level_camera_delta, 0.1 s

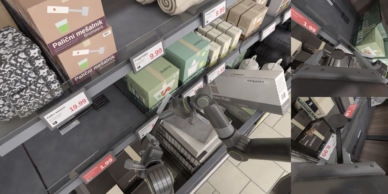R 31 838 481, -78 63 -4, -63 -78 0, 17. L -56 792 310, -29 64 71, 43 -58 70, 110. Camera 2039, -5 81 58, 100 6 0

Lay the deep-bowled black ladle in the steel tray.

R524537499485511497483 L470497474498494498500
